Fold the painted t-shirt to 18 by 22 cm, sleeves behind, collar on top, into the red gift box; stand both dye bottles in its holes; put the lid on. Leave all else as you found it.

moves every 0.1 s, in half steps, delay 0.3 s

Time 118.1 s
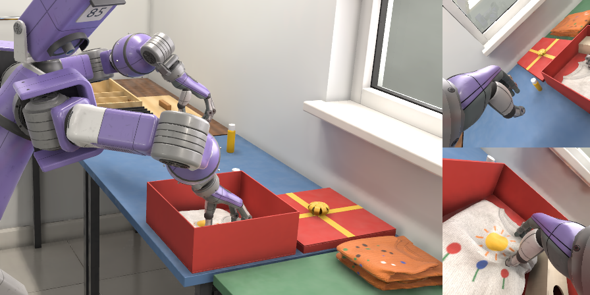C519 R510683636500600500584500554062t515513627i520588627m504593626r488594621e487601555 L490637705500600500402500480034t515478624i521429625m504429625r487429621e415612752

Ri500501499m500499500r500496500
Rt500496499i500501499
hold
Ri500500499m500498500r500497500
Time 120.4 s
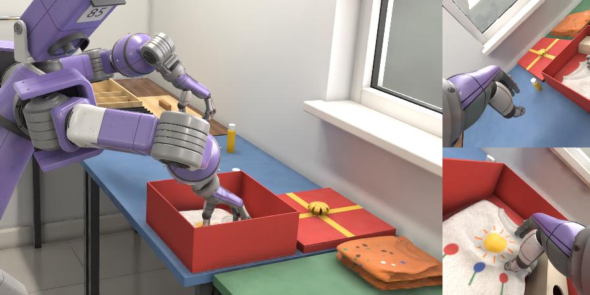C519 R510683635500600500585500553069t515506625i521589625m504590625r488584621e487601554 L490637705500600500402500480034t515478624i521429625m504429625r487429621e415612752

R504500492500502500500
R506502492500502500500
R506502492500502500500
R506500492
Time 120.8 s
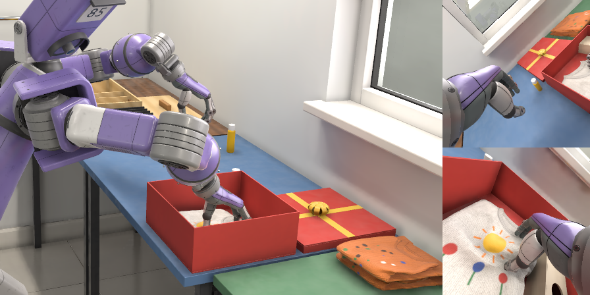C519 R511683634500600500585500552069t516505625i521589625m504590625r488584621e486601553 L490637705500600500402500480034t515478624i521429625m504429625r487429621e415612752

R504500496500502500500
R502502498
R500502500
hold
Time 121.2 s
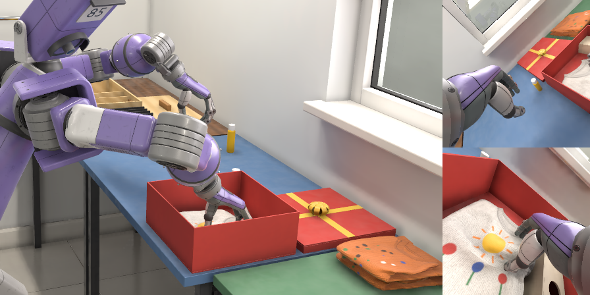C519 R512683633500600500586500551070t516505625i521589625m504590625r488584621e485601552 L490637705500600500402500480034t515478624i521429625m504429625r487429621e415612752

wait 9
R502502498498500500500
R502502496496500498500
R502500496496500498500
R502500496496500498500
R502502494496500498500
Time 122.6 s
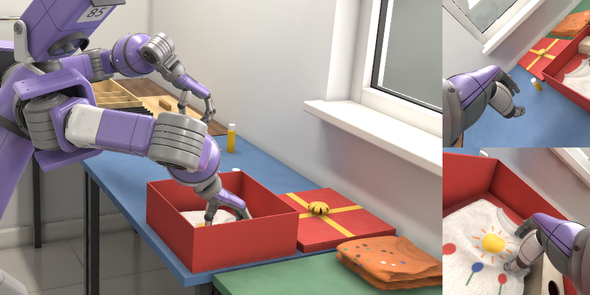C519 R512683633500600499586500551070t516504625i521589625m504590625r488584621e486601553 L490637705500600500402500480034t515478624i521429625m504429625r487429621e415612752

R502502494496500498500
R504502494496500498500
R504502494494500498500
R502502496494500498500
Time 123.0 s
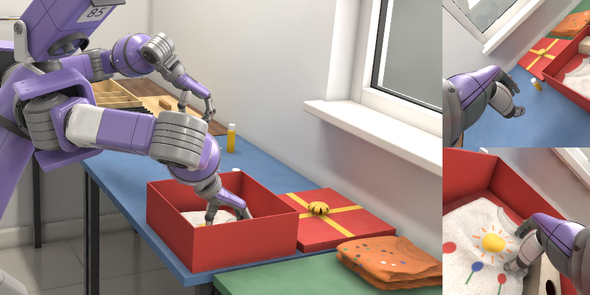C519 R512683632502600496586500551070t516504625i521589625m504590625r488584621e486600553 L490637705500600500402500480034t515478624i521429625m504429625r487429621e415612752

R502502496496500498500
R502502494496500498500
R502502494496500498500
hold
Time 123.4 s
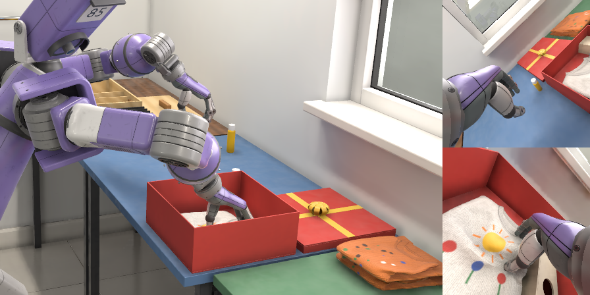C519 R513683631503600493586501551070t516504625i521589625m504590625r488584621e486600554 L490637705500600500402500480034t515478624i521429625m504429625r487429621e415612752

hold
hold
R502488498t499504500i500498500m500498500
R502476500t500519499i500490500m500494499e494494490
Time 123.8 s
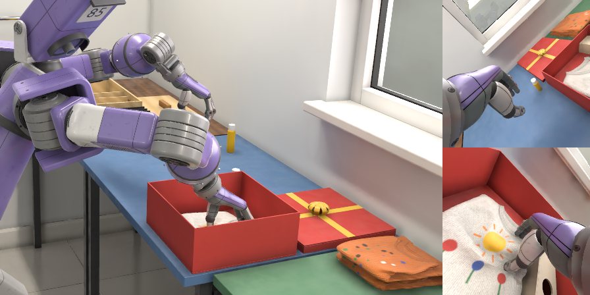C519 R513683630505599491586501551070t516504625i521589625m504590625r488584621e486600554 L490637705500600500402500480034t515478624i521429625m504429625r487429621e415612752

R500466502t501536495i499480499m500489499
R498460502500498502500t504546486i499472495m500484497r500497500
R500452504500498504500t499488500i500504500m500500501r500500501
R500450506500498508500t498471504i501515501m500506501r500501500
